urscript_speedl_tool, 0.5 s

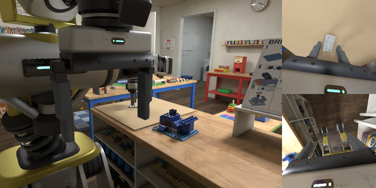R -42 96 247, 0 100 0, -78 0 -63, 110. L -42 303 1073, 0 100 0, -15 0 -99, 50. Base. Camera 1144, 0 23 97, 100 -1 0

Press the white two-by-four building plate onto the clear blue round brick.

speedl(in_tool([0.000, 0.000, 0.000, 0.00, 0.00, 0.00]), a=5) # right
rq_move(0) # right
speedl(in_tool([0.000, 0.000, 0.033, 0.00, 0.00, 0.00]), a=5) # left
rq_move(138) # left
set_base([0.000, 0.000, 0.000])
